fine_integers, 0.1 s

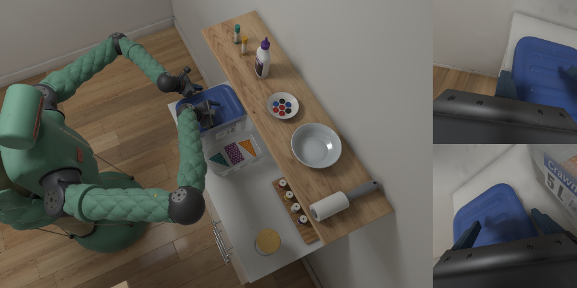R 796 -95 42, 74 0 -67, -21 -95 -23, 110. L 776 97 32, 74 0 -67, 0 -100 0, 0. Camera 486 -800 1402, 16 39 -91, 91 -42 -2
79630,-9505,4219,-27235,4360,-12162,10952,77646,9740,3198,-28692,-20,-12793,0

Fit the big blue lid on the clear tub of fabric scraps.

79538,-9356,3387,-27233,4351,-12166,10952,77599,9587,2456,-28704,-18,-12799,0
